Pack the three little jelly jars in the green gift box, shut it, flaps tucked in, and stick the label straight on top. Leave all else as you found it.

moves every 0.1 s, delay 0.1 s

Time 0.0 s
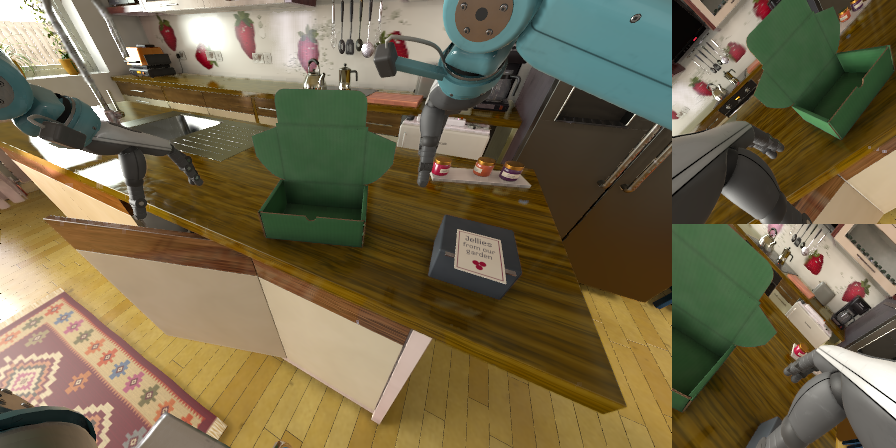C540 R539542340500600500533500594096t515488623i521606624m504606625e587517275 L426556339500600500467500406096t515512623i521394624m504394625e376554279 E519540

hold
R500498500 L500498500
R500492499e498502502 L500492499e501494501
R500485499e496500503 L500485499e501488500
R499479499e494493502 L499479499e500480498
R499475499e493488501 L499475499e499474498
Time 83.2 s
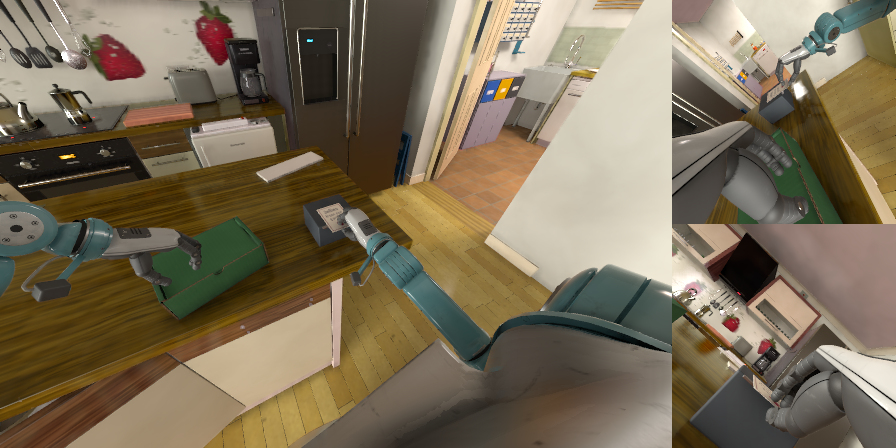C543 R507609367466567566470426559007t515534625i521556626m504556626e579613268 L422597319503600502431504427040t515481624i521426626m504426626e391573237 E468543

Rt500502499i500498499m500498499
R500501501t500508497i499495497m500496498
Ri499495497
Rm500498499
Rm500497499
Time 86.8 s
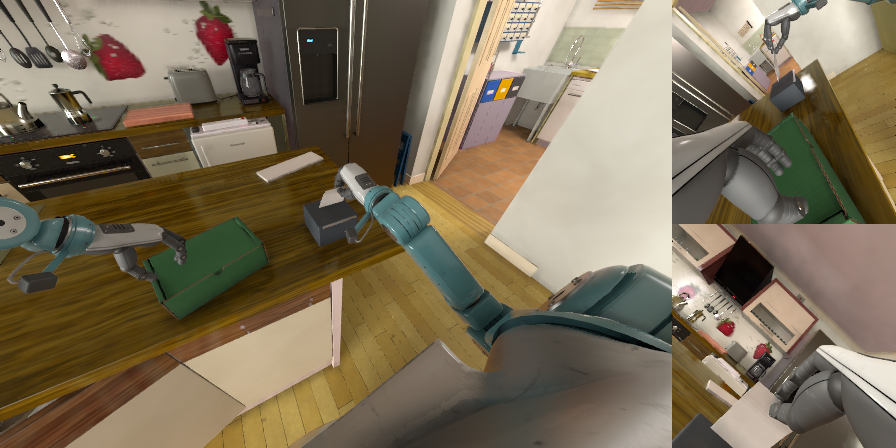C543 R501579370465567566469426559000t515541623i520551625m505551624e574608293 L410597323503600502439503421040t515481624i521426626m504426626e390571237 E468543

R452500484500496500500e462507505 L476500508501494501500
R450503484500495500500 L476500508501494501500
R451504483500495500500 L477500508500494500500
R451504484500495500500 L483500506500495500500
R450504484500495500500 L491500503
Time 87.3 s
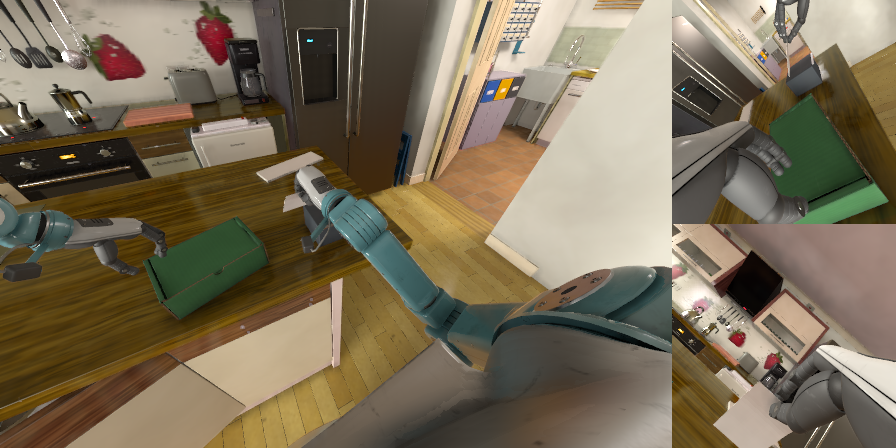C543 R476579361460567562464426557000t515541623i520551625m505551624e553611294 L398597328502600503448504414040t515481624i521426626m504426626e390568239 E468543

R450503484500494500500e474495509
R451503484500494500500e483489521
R452504485500495500500e484485525 L501500500
R451504485500495501500e481483525
R451504484500495501500e478480524
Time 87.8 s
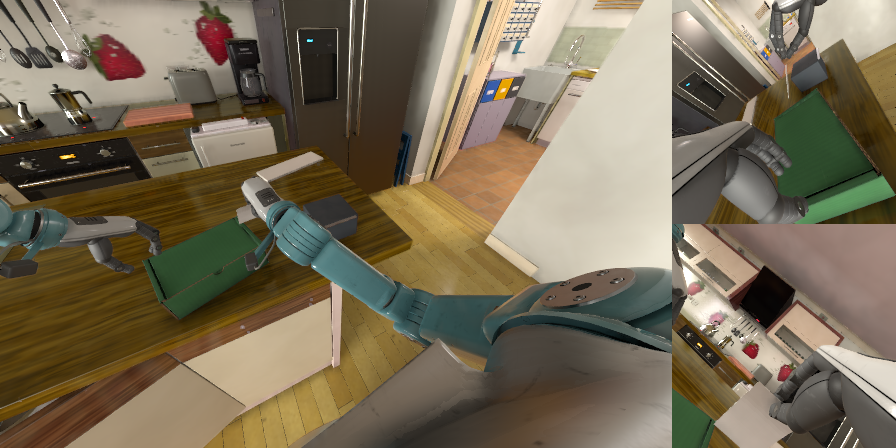C543 R448581353455567559459426553000t515541623i520551625m505551624e540605303 L397597328502600503449504414040t515481624i521426626m504426626e390568239 E468543

R451504484500495500500e475479521
R451504484500495500500e469483510
R451504484500494500500i500484492
R462503487500495500500
R481501493
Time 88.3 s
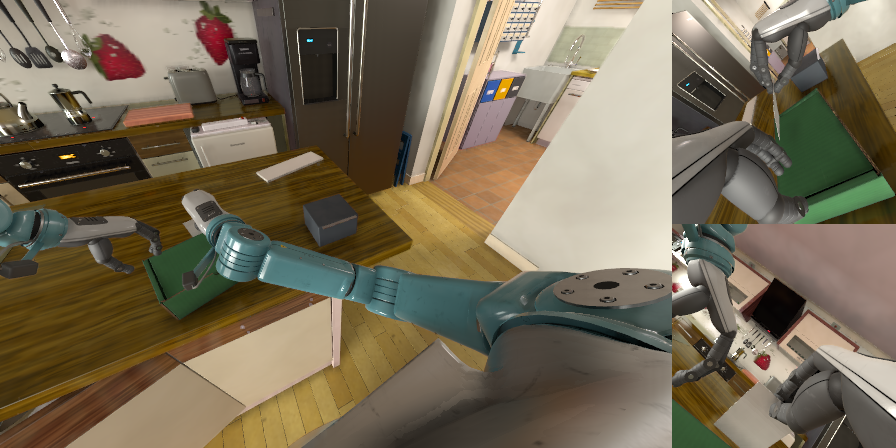C543 R422583344449567555454426549000t515541623i519550625m505551624e525597306 L397597328502600503449504414040t515481624i521426626m504426626e390568239 E468543

hold
hold
hold
hold
hold
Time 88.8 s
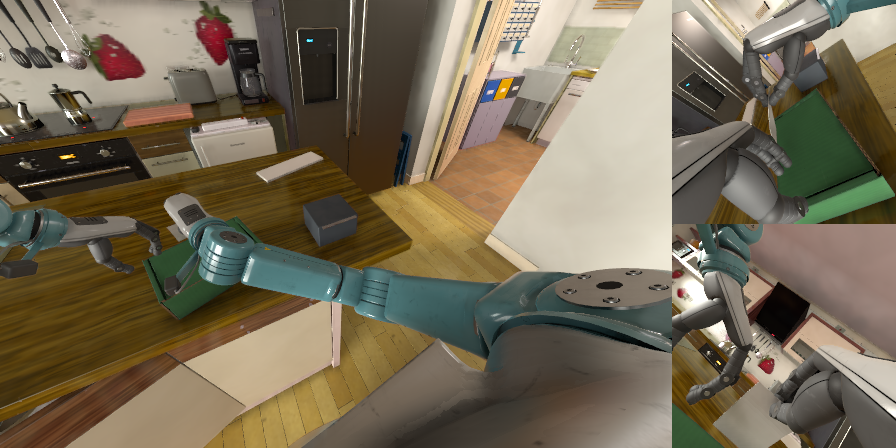C543 R419583343449567554454425548000t515541623i519550625m505551624e524597306 L397597328502600503449504414040t515481624i521426626m504426626e390568239 E468543

L500500501
hold
hold
hold
R499506501
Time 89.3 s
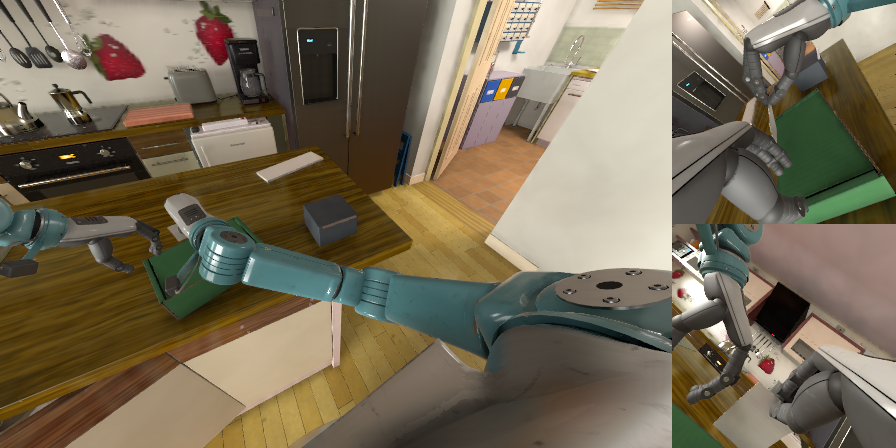C543 R420583343449567554454426548000t515541623i519550625m505551624e524597306 L397597328502600503449504414040t515481624i521426626m504426626e390568239 E468543

R499512502 L501500502
R498515502500500499500 L508503513
R499515501 L516506526
R504515496 L520508532
R509515492 L521509532
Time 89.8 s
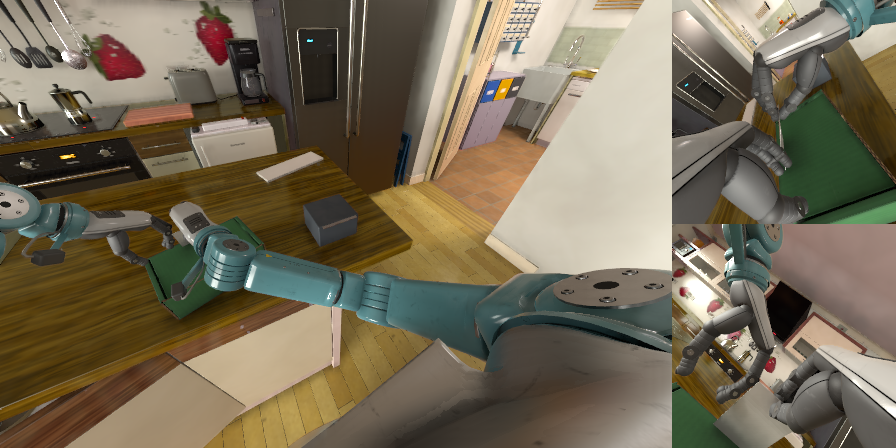C543 R419590344449567554453426548000t515541623i519551625m505551624e525599305 L401599335502600503449504414040t515481624i521426626m504426626e394567244 E468543

R510515489 L521508532
R509517489500499500500t504521491i500482491e513509494 L521508530m500499500
R508519491t502523490i500483492m499496499e513508495 L516509522i500497500
R506518490m499498500e511508493 L508512514
R505519489e510508491 L504514507i499494500
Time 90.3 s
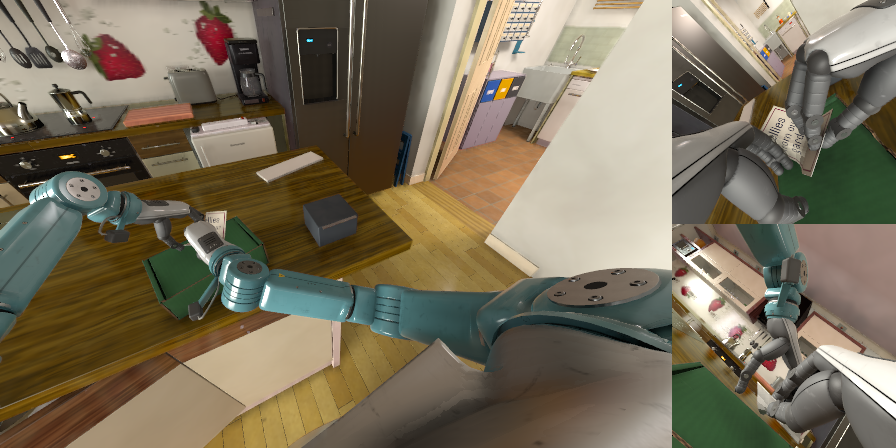C543 R424600338449567554453426548000t518540624i522551625m504548623e532605300 L411605350502600503449503414040t515481624i521427625m504426626e407563259 E468543

R505519494t499518492i498487494e508506493 L504513503i500496500
R503513497t500506498i499496498m500499499 L503509501
Rt500499500i500501500
Rt500499500i500501500m500501500
Rt500498500i500502500m500502500
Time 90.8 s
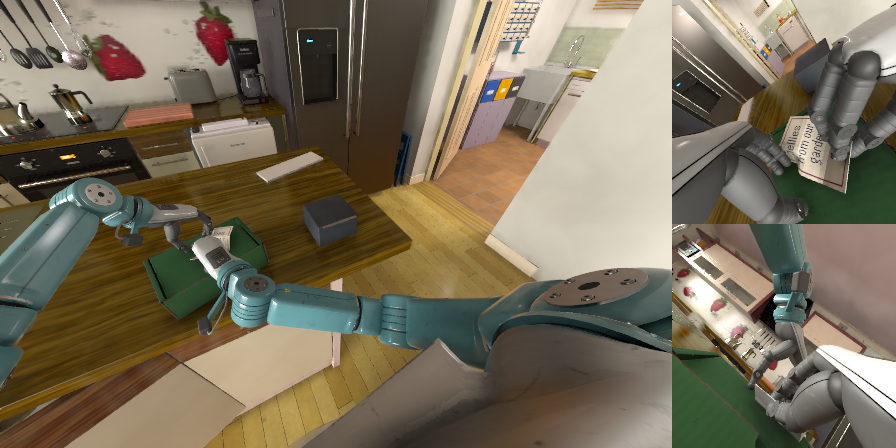C543 R426605337449567554453426548000t518538624i521553626m504548622e534607298 L412608351502600503449503414043t514482624i521424625m504425626e409563261 E468543

Rt500498500i500502500m500503500 Lt501498500i500501500
Rt499494500i500508500m500508501 Li500502500
Rt498492500m500509502 Lt501497500
Rt497492500m500508502
Rt497494500m500505501
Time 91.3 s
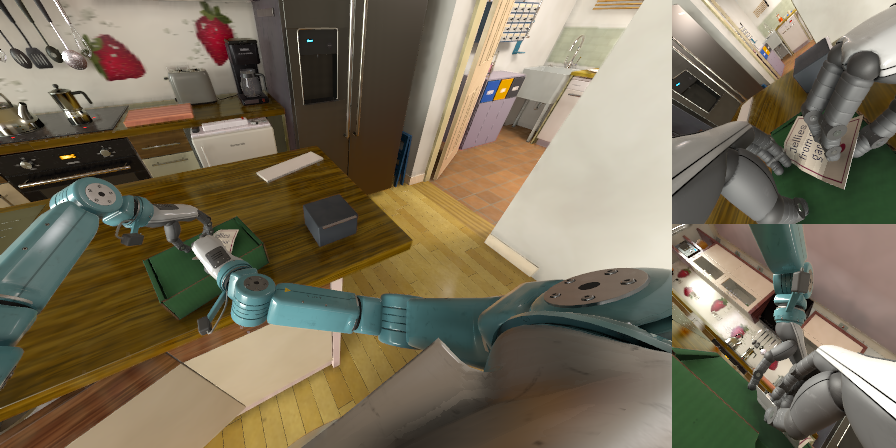C543 R426605337449567554453426548014t516530624i521561625m504558624e534607298 L412608351501600503449503414042t514482624i521425625m504425626e409563261 E468543

Rm500503501 Lt502497500
hold
Rt499500501
Lt502496501
Rt500502500
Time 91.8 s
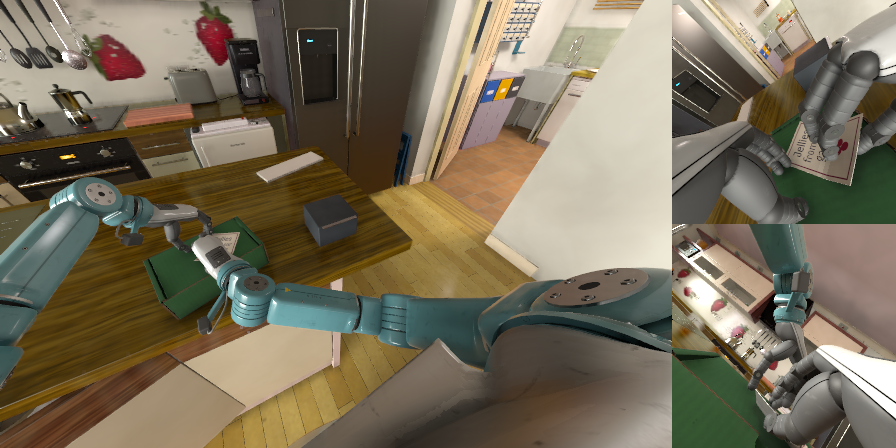C543 R426605337449567554453426548019t514527625i521561625m504561625e534607298 L412608351501600503449503414041t515482624i521425625m504425626e409563261 E468543

Rt500502500
Rt500502500 Lt502496500
R499500502495501495500t500502500
R499500502490501491500m500501500 Lt502496499
R498500502487500489500
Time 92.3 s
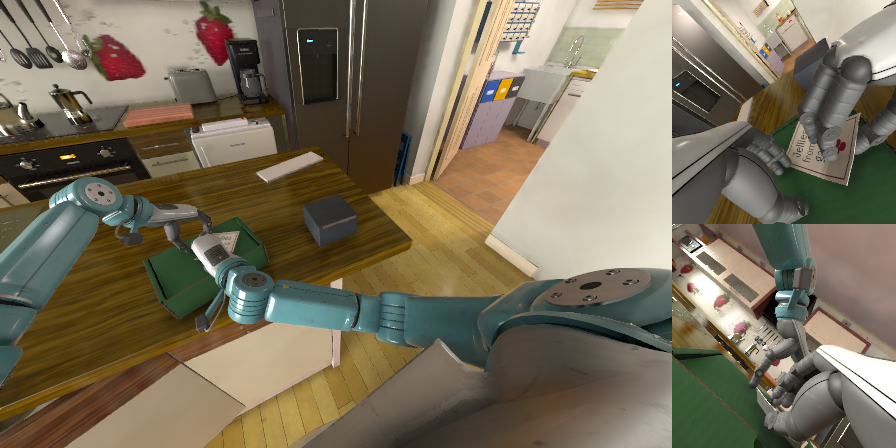C543 R426605337454574549449433553016t514530625i521561625m504561625e532605300 L412608351501600503449503414041t515481625i521425625m504425626e409563261 E468543

R499501502487500488500t501501500
R499501502487500488500
R499501501487500488500
R498501501487500488500
R498501501487500488500t500499500i500501500m500501500e482484510
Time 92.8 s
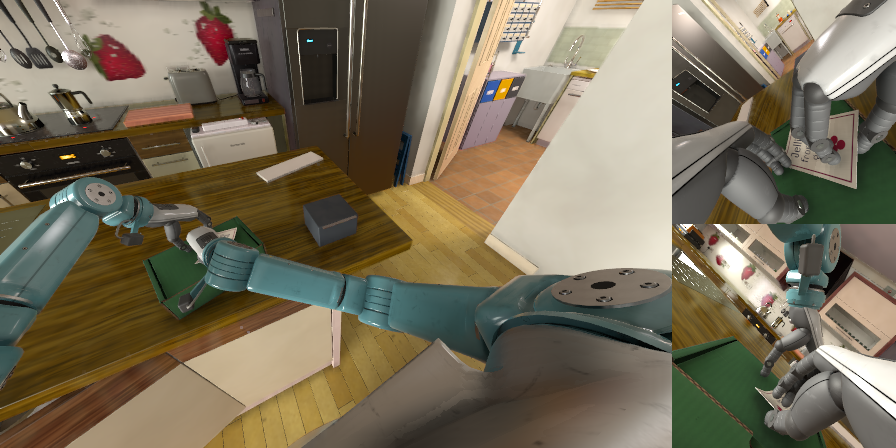C543 R426607337472592529437460566016t515531625i521561625m504562625e523599304 L412608351501600503449503414039t516480624i521425625m504425626e409563261 E468543

R500500501488500488500t500498499
R501499499488500488500
R501499497487500488500t500498500e484481509 Lt501498499
R501499497488501489500e487478512
R501503498492501493500i500499500 Lt501499500
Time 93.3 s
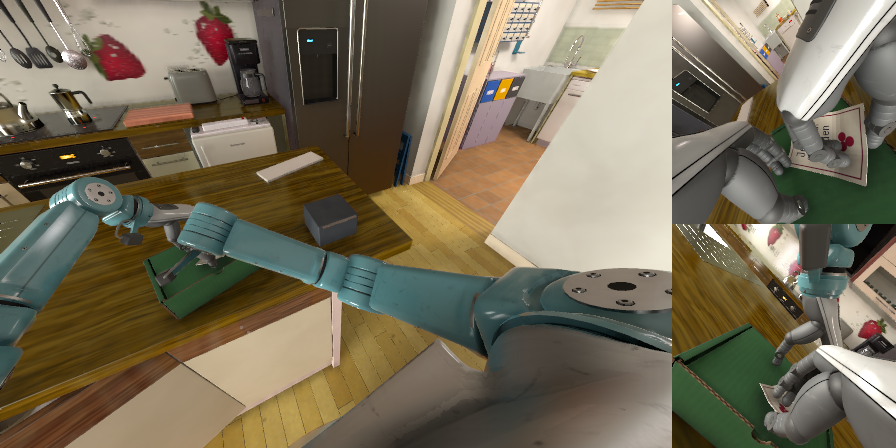C543 R427606335493600507431490572019t515529624i521562625m504563625e515589310 L412608351501600503449503414039t516480624i521425625m505426626e409563261 E468543

R501507499496500497500t501505499i500496499m500499500e500494506
R501506500t501504499i500497499
Rt500505499
Rt500505499i500497499 Lt501499500
Rt500506499i500496499m500498500 L499503500
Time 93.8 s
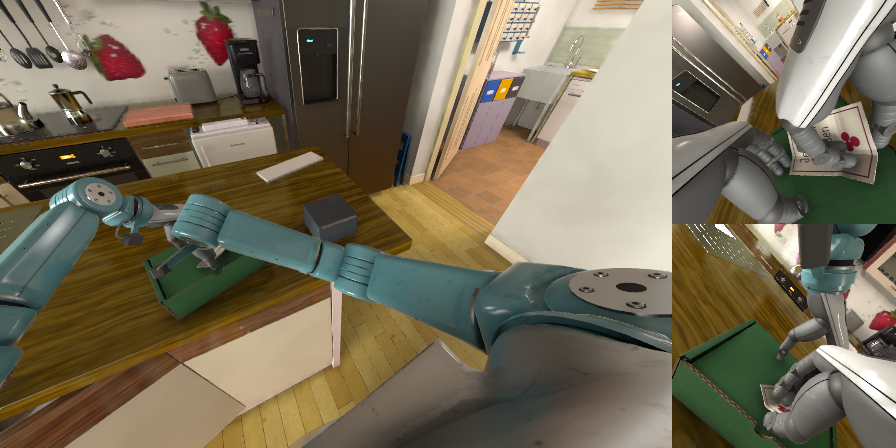C543 R427607335495600504431494572018t516529624i521562625m504563625e515587311 L412608351501600503449503414039t515480624i521425625m505426625e409563261 E468543

R501505500500501499500
R503504499504503503500 Lt501500500
R505502498509506507500t500506499i500496499
R506500499511508509500t500506499i499496499m500497499 Lt500500501
R504499499512508508500t500507498i499495499m500495498
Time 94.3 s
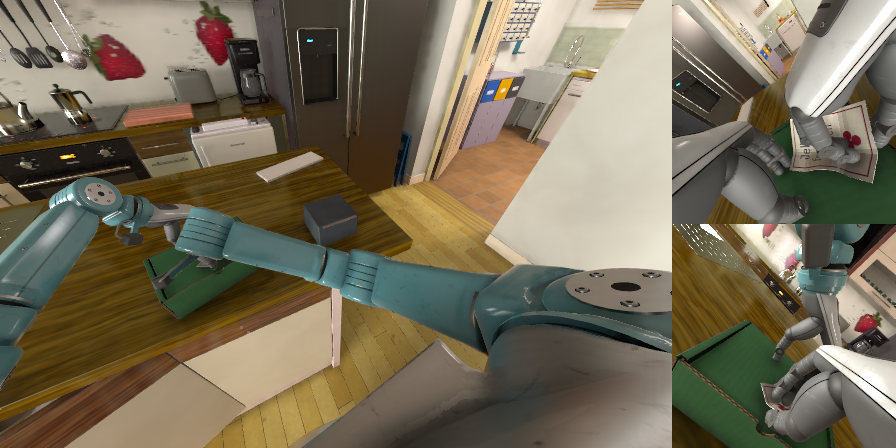C543 R428607334488598516438480576011t516534623i521558624m504562625e518591310 L412608351502600503449503414040t516480624i521425625m505426625e409563261 E468543

R503500499513508508500t500506498i500495499 Lt500500501
R503500499514508508500t500502500i500499500m500498500
R503499499513508507500t500499501
R503500499513508507500t500497501 Lt500501500
R502500499513507507500t500494502i500506502m500503501
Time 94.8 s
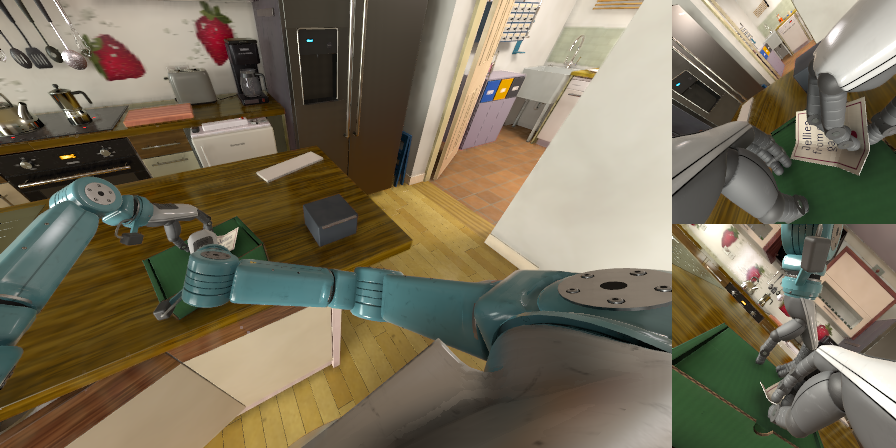C543 R430606335479589541454454576005t516537623i521555624m504558625e521597305 L412607351502600503449503414040t516480625i521425625m505426625e409563261 E468543

R502500499513507507500t499493502
R502500499513508508500e501504494
R502501499513508508500t500496501
R502501500513508507500t500498500 Lt500501499
R502501500512507506500
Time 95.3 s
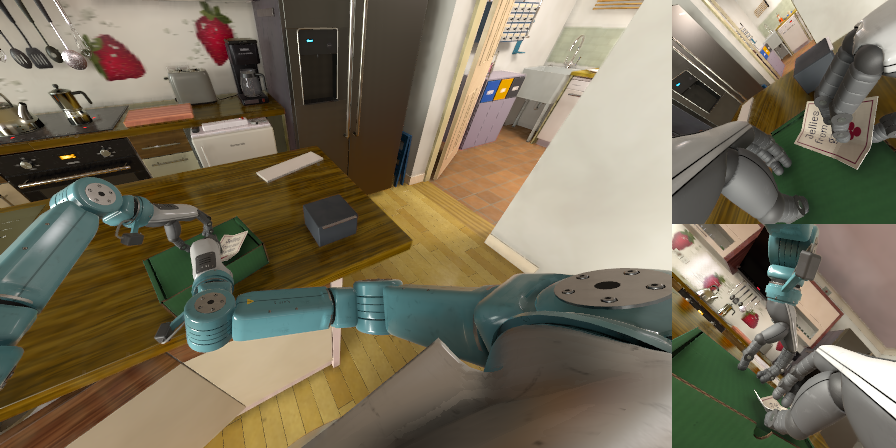C543 R431606335475573564472431567016t515530625i521561626m504561625e521600301 L412608351502600503449503414040t515480624i521425625m505426625e409563261 E468543

R501500500508504504500 Lt499501500
Rt500501500
hold
Rt500502500
hold
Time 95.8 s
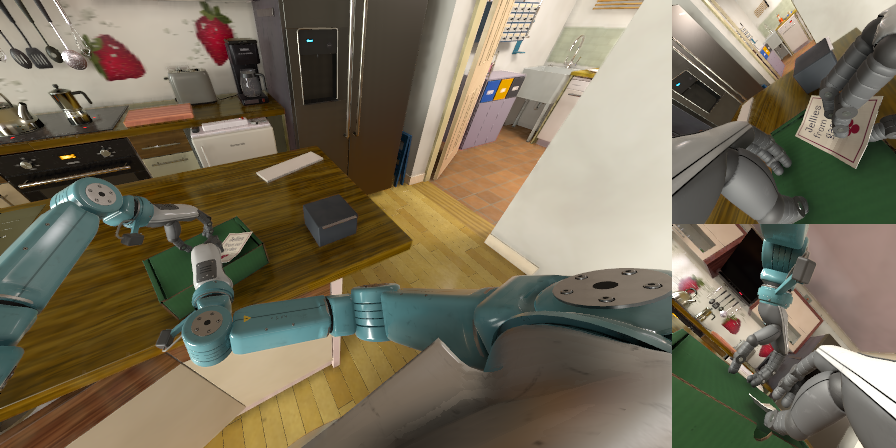C543 R431605335475567570477426563015t515531625i521561626m504561625e521600300 L412608351502600503449503414040t515481624i521425625m505426625e409563261 E468543

R500501500i500494500m500495500
R501503499
R501503498i500493500m500495500
Ri500493500m500495500
Rm500495500
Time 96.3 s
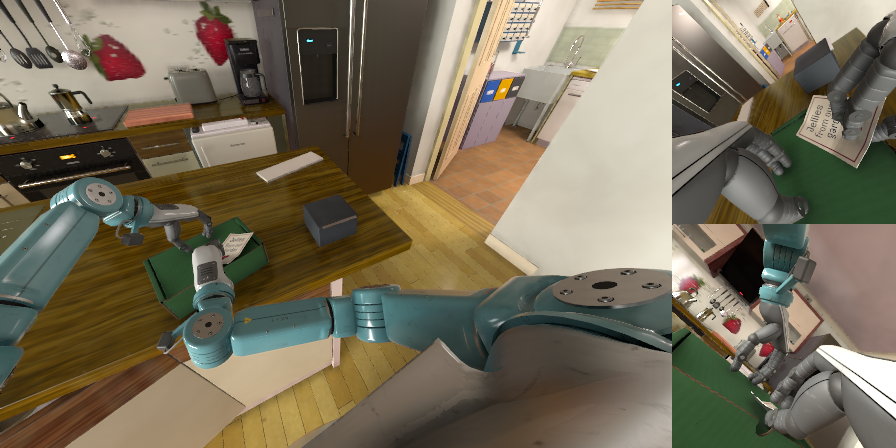C543 R432606334475567570477426563008t515532625i521554626m504555626e521601300 L412608351502600503449503414040t515481624i521425625m505426625e409563261 E468543

Rt500504499m500499499
R500496502t501508498i500496498m500500499 L499499499
R500487506t501511497i500496498m500499499 L499492499
R501481509t501511497i500496498m500498499 L495486496
R501478510500500501500t501512497i500496498m500496499 L490485488
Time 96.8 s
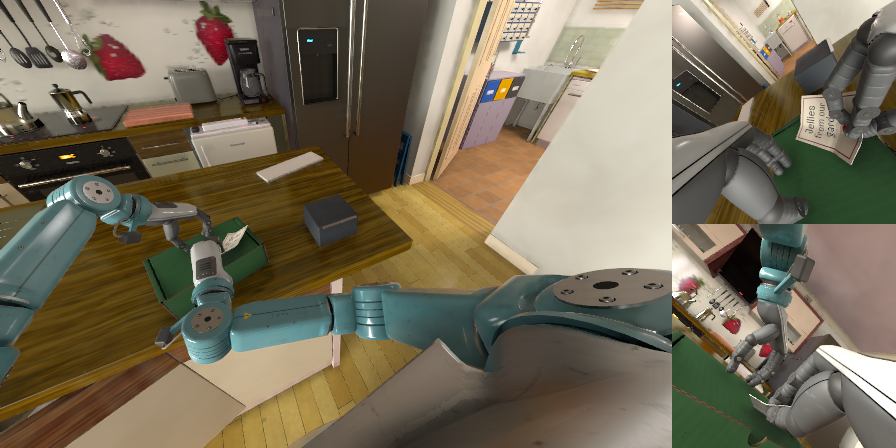C543 R432601336475567570477426563000t515536624i521546624m504553625e521599301 L411605350502600503449504414041t515481624i521425625m505426625e408563260 E468543

R501476511500497501500i499495498 L486488479
R501473514499494502500e509491519 L483491473t500499500
R501474515498490503500 L481492472
R499477514497486505500 L481493472
R495482510497482506500 L481493472
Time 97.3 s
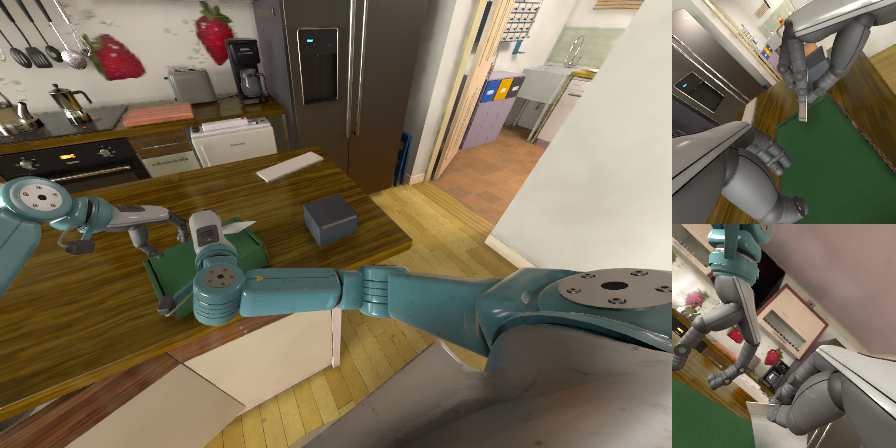C543 R431588343462567563472426562000t515537624i520547624m504552625e527595310 L402599337501600504449504414040t515481624i521425625m505426625e396567247 E468543

R492488506496478506500 L481494471e480501474
R490493504496477507500 L485495477
R490495503496476508500 L493498489
R489497503495476508500
R489498503495476507500e518484518
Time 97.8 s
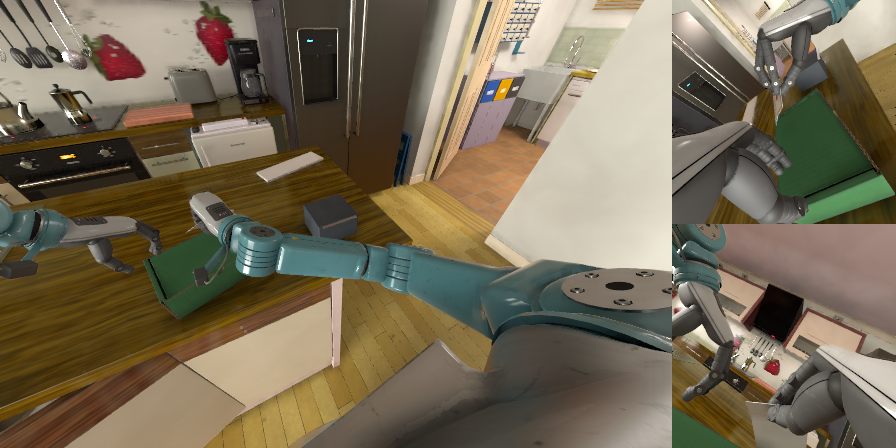C543 R425584344432564536457426552000t515537624i520547624m504552625e539591319 L397597328502600503449504414040t515481624i521426625m505426625e390568239 E468543

R488498503495476507500e513481518
R488498502495476507500e508480516
R491498502496482506500e503484511
R496498502498491503500
R499500500 L500500500
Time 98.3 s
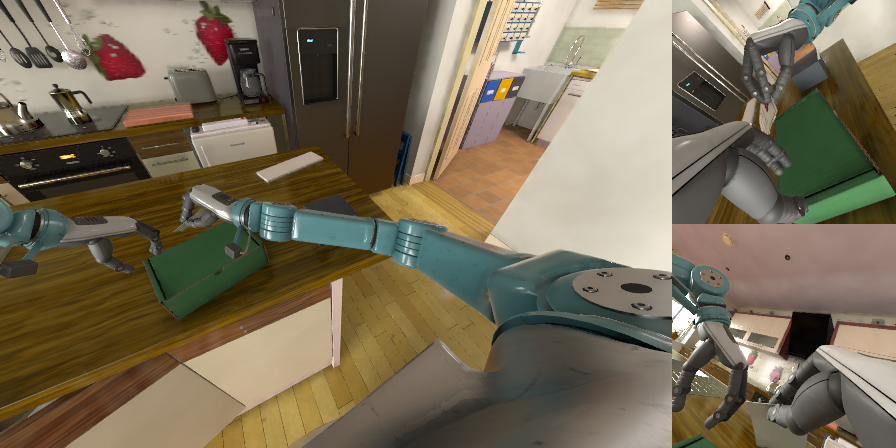C543 R420582344419558506449424541000t515537624i520547624m504552625e543582326 L397597328502600503449504414040t515481624i521426625m505426625e390568239 E468543

hold
hold
hold
R500503500494502502500
R501506499488504504500
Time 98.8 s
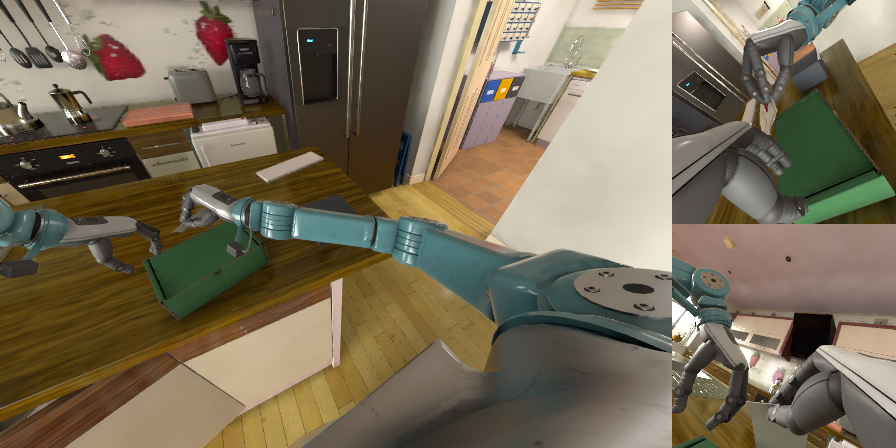C543 R420583344418557504450425544000t515537624i520547624m504552625e543583325 L397597328502600503449504414040t515481624i521426625m505426625e390568239 E468543

R502507499485505505500
R502506499485505504500
R502508500486505504500
R501509499487505504500
R501511499491503503500
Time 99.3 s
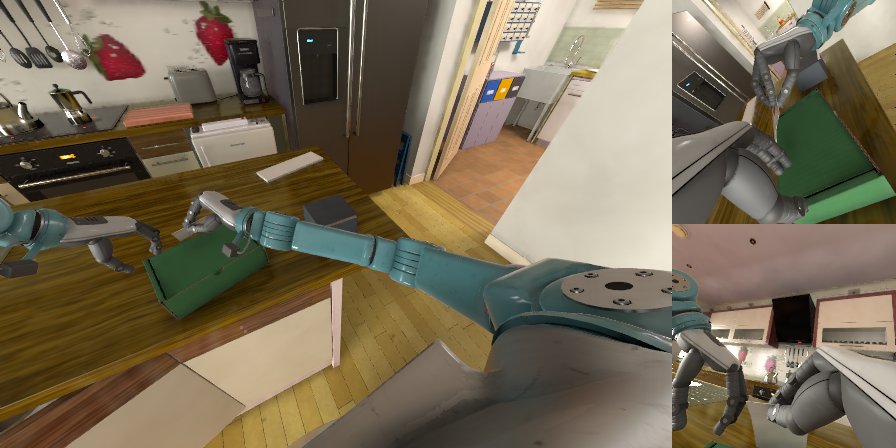C543 R420587343414551497460436566000t515537624i520547624m504552625e542593318 L397597328502600503449504414040t515481624i521426625m505426625e390568239 E468543

R501513499
R504515496t501511496m501497498
R508515492
R509517490
R509518491 L502500502
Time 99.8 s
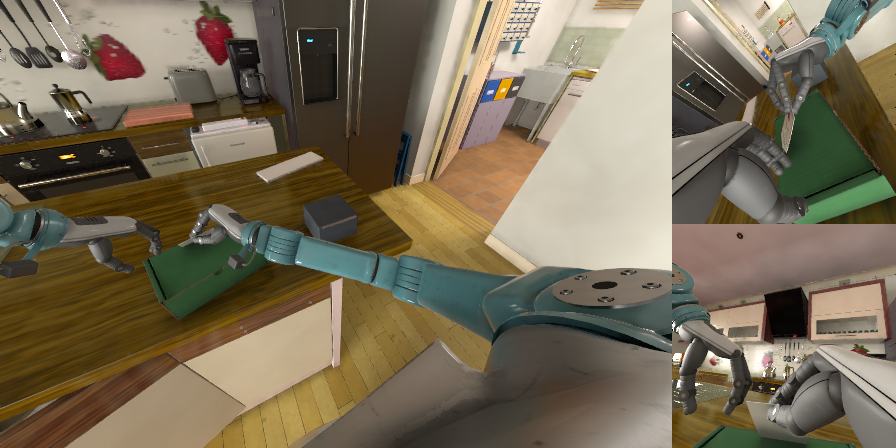C543 R423593341413550496462438569000t515537624i520547624m505551624e543598313 L397597328502600503449504414040t515481624i521426625m505426625e390568239 E468543

R507518492 L509500514
R506519494 L518501528
R505521495 L523502535
R505519496 L524502535
R503512497 L523501534
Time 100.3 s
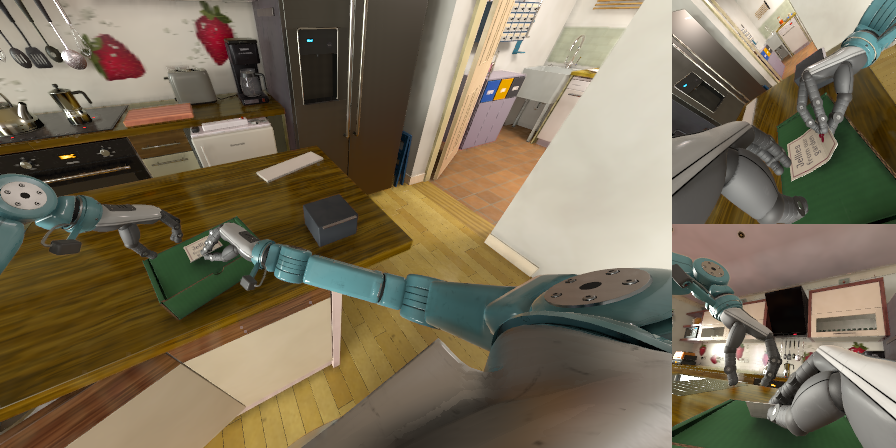C543 R426605337413549496462438569000t515537624i520547624m505552624e547605305 L406598341502600503449504414040t515481624i521426625m505426625e399564252 E468543

L521501532
L513500520
L505500507
hold
hold
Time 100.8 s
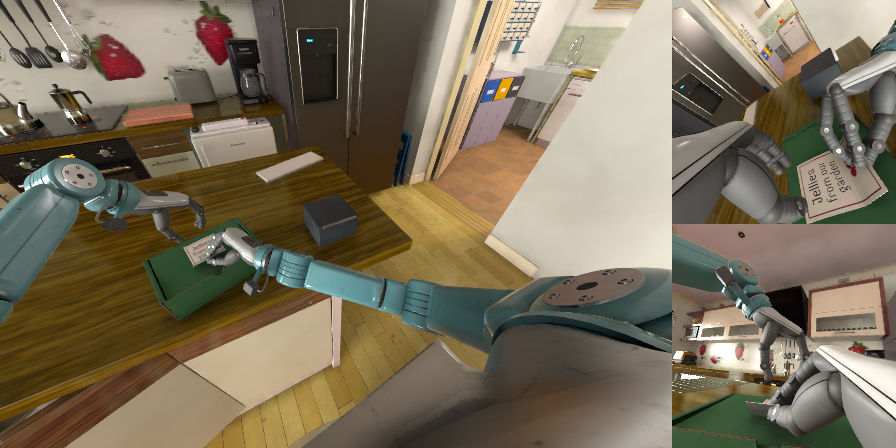C543 R427606337413550497462438568000t515537624i520547624m505552624e547605304 L411598350502600503449504414040t515481624i521426625m505426625e407560260 E468543

hold
hold
L502513502
L504525504
L504526503
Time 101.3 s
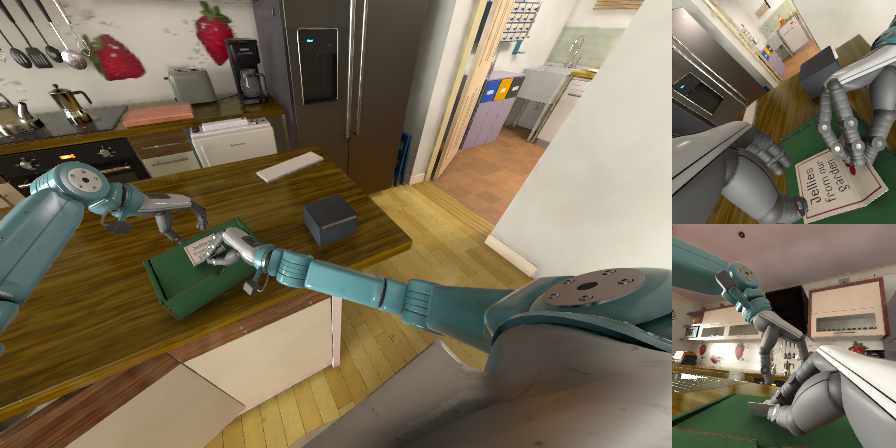C543 R427606337413550496462438568000t515537624i520547624m505552624e547605304 L412604351502600503449504414040t515481624i521426625m505426625e409562261 E468543

Rt502508498i500496499m500497499 L501518501
Rt500503500i500499500m500499500 L500510500
Rt500499500i500501500m500501500
Rt500498500m500501500
Rt500498499i500502500m500502499 Lt501500500
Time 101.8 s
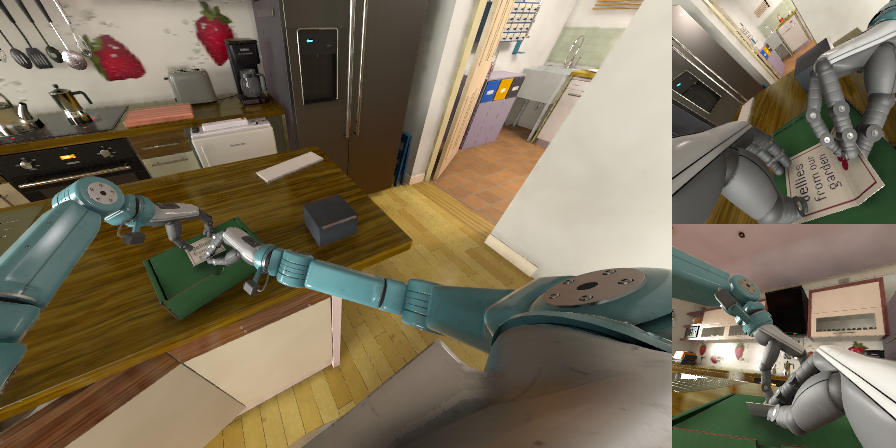C543 R427606337413550496462438568000t514535624i520547624m505553625e547605304 L413608352502600503449504414040t515481624i521426625m505426625e410563261 E468543

R499500500t501498500i500507502m500503500
Rt501495500i500511501m500507500
Rt501494500i500517502
Rt502494500i501511500m500505501
Rt503495500
